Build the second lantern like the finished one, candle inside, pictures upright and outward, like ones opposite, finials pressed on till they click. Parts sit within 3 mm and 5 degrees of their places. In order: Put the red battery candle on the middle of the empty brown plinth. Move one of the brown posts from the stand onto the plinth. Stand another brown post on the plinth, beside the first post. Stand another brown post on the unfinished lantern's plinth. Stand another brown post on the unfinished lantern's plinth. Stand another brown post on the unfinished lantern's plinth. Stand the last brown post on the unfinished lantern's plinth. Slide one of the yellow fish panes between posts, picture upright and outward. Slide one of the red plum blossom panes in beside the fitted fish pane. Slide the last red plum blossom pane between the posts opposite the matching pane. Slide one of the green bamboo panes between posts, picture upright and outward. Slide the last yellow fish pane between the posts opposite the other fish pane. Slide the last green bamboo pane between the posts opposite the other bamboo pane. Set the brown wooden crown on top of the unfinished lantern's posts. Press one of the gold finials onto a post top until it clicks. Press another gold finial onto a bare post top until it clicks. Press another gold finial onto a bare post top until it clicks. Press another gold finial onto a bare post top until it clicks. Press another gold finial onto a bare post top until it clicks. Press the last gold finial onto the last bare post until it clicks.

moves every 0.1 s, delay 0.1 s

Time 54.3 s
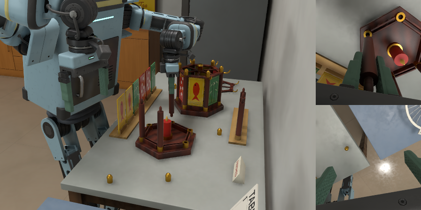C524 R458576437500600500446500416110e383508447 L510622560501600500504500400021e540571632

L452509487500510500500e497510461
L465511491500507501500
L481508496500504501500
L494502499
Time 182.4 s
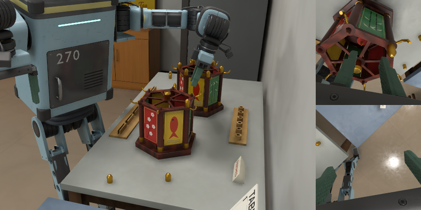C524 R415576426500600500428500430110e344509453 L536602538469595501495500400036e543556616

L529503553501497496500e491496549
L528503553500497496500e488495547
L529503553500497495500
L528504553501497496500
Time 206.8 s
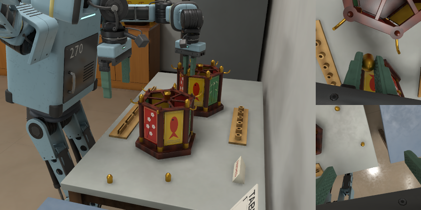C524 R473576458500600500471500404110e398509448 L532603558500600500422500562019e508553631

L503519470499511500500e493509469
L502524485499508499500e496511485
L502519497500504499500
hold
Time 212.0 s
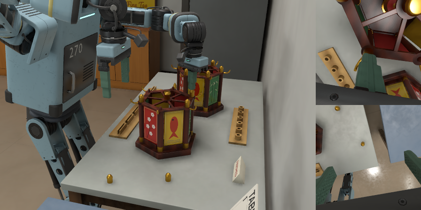C524 R473576458500600500471500404110e398508448 L533612543500600499435501576000e505557615

L501516501
L500514501
L500506501e501499500
L500499501
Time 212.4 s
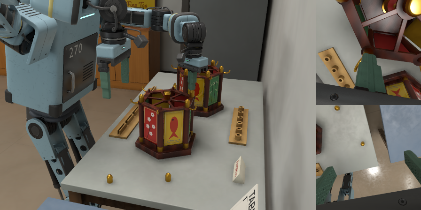C524 R473576458500600500471500404110e398509448 L533612543500600499435501576000e505558615

L501497501
hold
hold
hold
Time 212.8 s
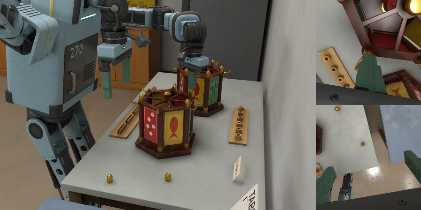C524 R473576458500600500471500404110e398509448 L533611543500600500435500576000e505556615

hold
L500486504501500500536
L499474512
L499476527500499500500
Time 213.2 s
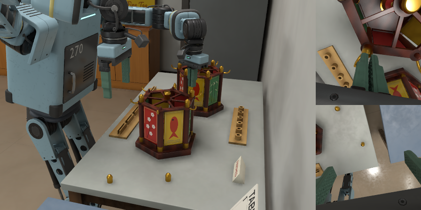C524 R473576458500600500471500404110e398509448 L533607544500600500435500576010e505555615

L498490543500498500500
L498498556500497500500e508499558
L497501562500497500500e503500564
L496502564500497500500e498502564
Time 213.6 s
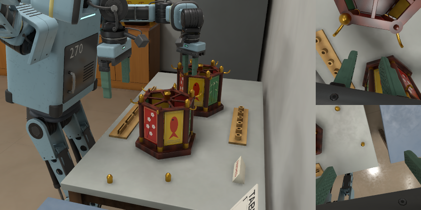C524 R473576458500600500471500404110e398509448 L532602564501600500432500574036e508553634

L496502564500497501500e493502562
L497503564500497501500
L497502564
L497502565501498501500
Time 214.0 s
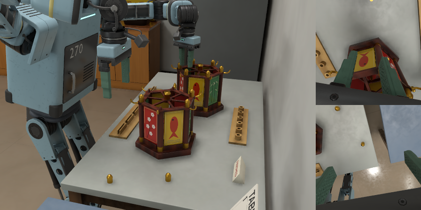C524 R473576458500600500471500404110e398509448 L530603592501600499429501571036e505553661

L496502564501497501500
L496502564500497500500
L497502564500497500500e467498549
L497502563500497501500e464496545
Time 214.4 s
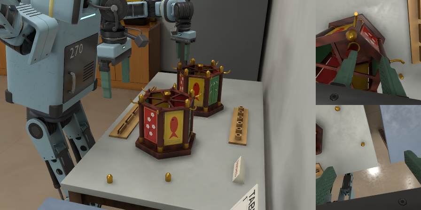C524 R473576458500600500471500404110e398509448 L528604623501600500426501568036e490554690

L496502563501497501500
L497503564501497500500
L497508563
L497520556500498500500
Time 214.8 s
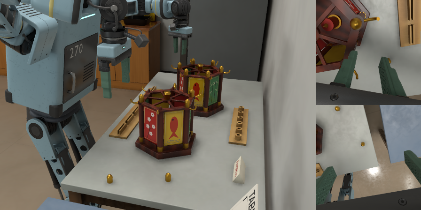C524 R473576458500600500471500404110e398509448 L526605648500600500424500565036e477554703

L497533549500497500500
L498543544500497500500
L499547541500497500500
L499550539501497500500
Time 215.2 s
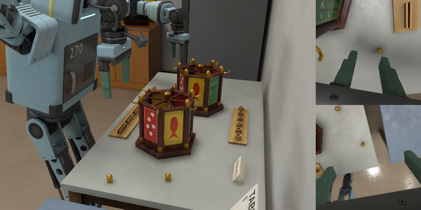C524 R473576458500600500471500404110e398509448 L524620669500600499421500562036e463555712

L499551537500497500500
L499554531500497500500
L499555524
L500548515500498500500
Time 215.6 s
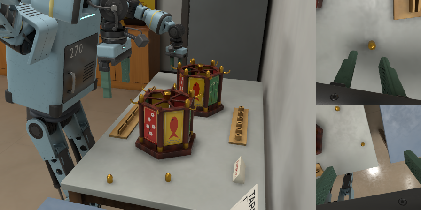C524 R473576458500600500471500404110e398509448 L523643684500600500419500558036e459557714

L500537509500498499500
L500520504
hold
L500500500
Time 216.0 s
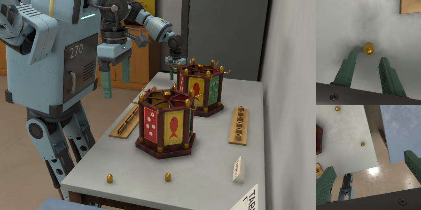C524 R473576458500600500471500404110e398509448 L523656688500600500418500557036e462561712

hold
L500501500
L499506498
L498512496
L499517497
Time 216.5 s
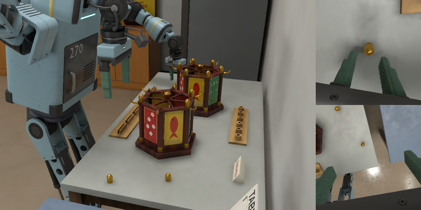C524 R473576458500600500471500404110e398509448 L523657687500600500418500557036e463561712

L500519499e508504495
L500517500e508503495
L501513500
L500508500
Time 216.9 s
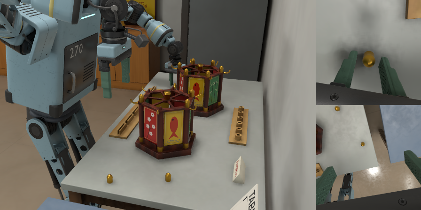C524 R473576458500600500471500404110e398508448 L523664686500600500418500557036e466563710

hold
hold
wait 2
L500500500500500500464
hold
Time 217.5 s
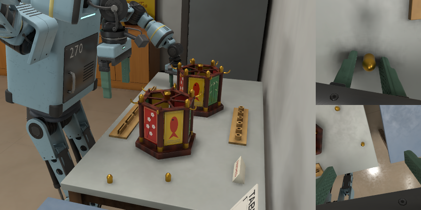C524 R473576458500600500471500404110e398508448 L523666686500600500418500557036e467564710

hold
hold
hold
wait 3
L499494500
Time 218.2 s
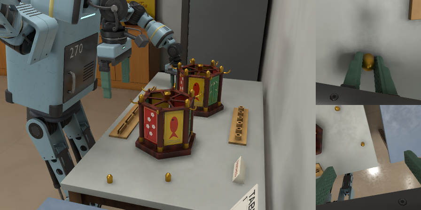C524 R473576458500600500471500404110e398508448 L523666686500600500418500557019e467564710

L499485499
L500467497
L500451494
L499442487
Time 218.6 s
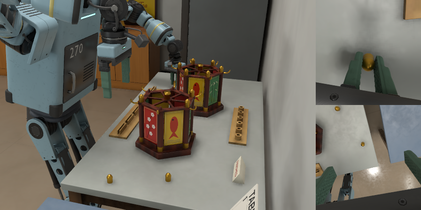C524 R473576458500600500471500404110e398508448 L523659686501600500418501557019e464561712

L497442479500500501500
L497446469
L497451460
L497454455
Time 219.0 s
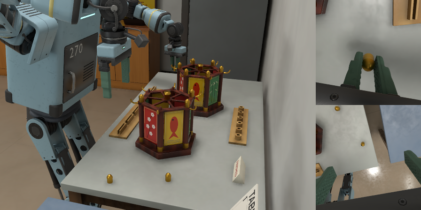C524 R473576458500600500471500404110e398508448 L522631675501600500418500557019e460556714

L497455454
L496456453
L496459452500500500500e527495484
L496470447e533494478
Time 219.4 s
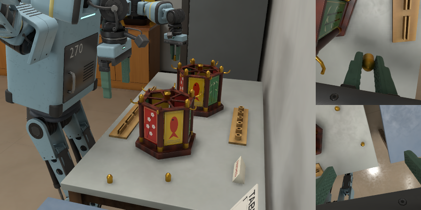C524 R473576458500600500471500404110e398508448 L521614657500600500418500557019e466556711

L496481440
L496492437
L496497436
L495500436
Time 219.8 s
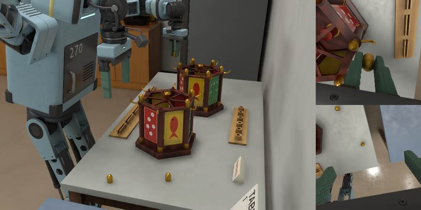C524 R473576458500600500471500404110e398508448 L520605632500600500418500557019e482554699

L495501436e536499452
L496502435e532498449
L496502435e528500445
L495503435e524501443
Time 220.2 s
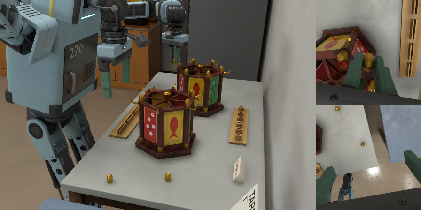C524 R473576458500600500471500404110e398509448 L518605604500600500418500557019e498555678

L495505437
L495504437
L496503439499500499500
L496510452
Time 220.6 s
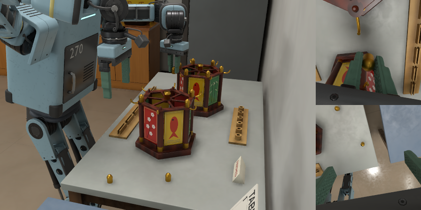C524 R473576458500600500471500404110e398509448 L516607573500600500418500557019e508556646

L497516468
L500512484
L501504496
hold
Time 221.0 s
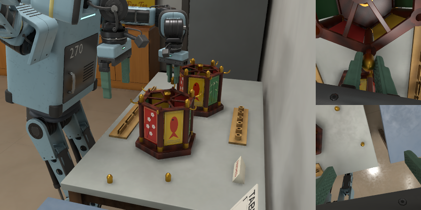C524 R473576458500600500471500404110e398509448 L515612561500600500418500557019e508558637

hold
L499504500
L498508500500500501500
L498511501
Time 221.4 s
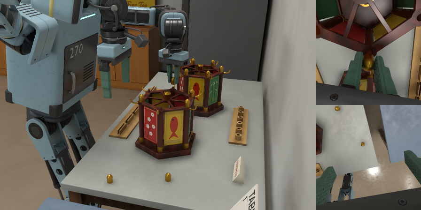C524 R473576458500600500471500404110e398509448 L515613561500600500418500557019e508559637

L500511501e500502501
L500507500
hold
hold
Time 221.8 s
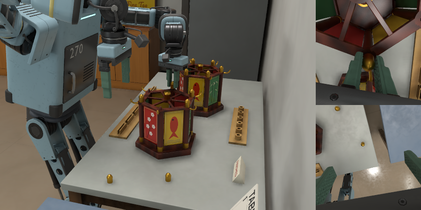C524 R473576458500600500471500404110e398509448 L515616561500600500418500557019e508560638

L500505500
L500509500
L500510500
L500512500
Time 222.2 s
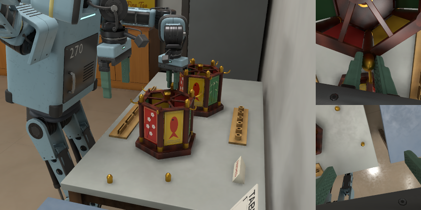C524 R473576458500600500471500404110e398509448 L515618561500600499418500557019e508561637

hold
L500511501
L500505501
L500500502
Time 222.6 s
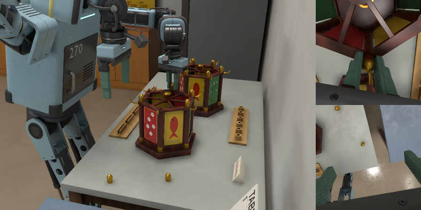C524 R473576458500600500471500404110e398509448 L515618560500600499418501557019e508561637

L500499501
hold
hold
hold
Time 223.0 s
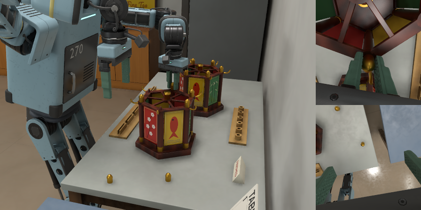C524 R473576458500600500471500404110e398509448 L515618561500600500418500557019e508561637

L500500500500500500510
L500500500500500500509
hold
hold
